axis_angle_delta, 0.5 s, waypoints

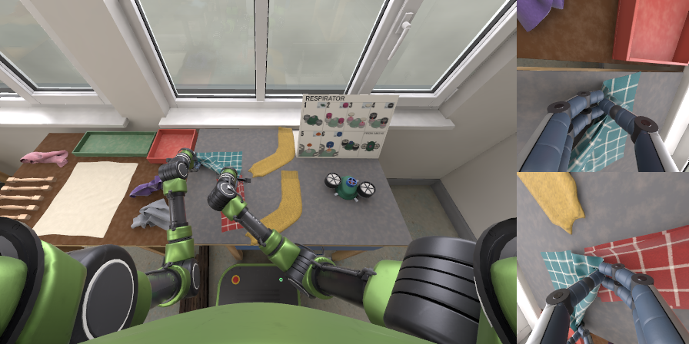R 516 113 802, 42 -1 -91, -91 4 -42, 0, tips 0 -7 145, 12 3 146, -12 5 147. L 614 302 794, 42 0 -91, 91 -1 43, 0, tips 0 4 144, 12 -8 146, -12 -5 146. Base. Head 0 57. Camera 103 2 1518, 54 0 -84, 0 -100 0

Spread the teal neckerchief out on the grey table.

right position: -1.3 -0.2 0.1; rotation: -0.02 0.94 0.33 0.2; gripper: 2.8; thumb: 0.0 -1.6 0.1; index: 0.0 1.9 0.0; middle: 0.0 1.7 0.0
left position: 0.0 0.0 0.0; rotation: 0.16 0.87 0.47 0.2; thumb: 0.0 -2.0 -1.1; index: 0.0 1.7 -0.8; middle: 0.0 1.5 -0.8
base: 0.0 0.1 0.0
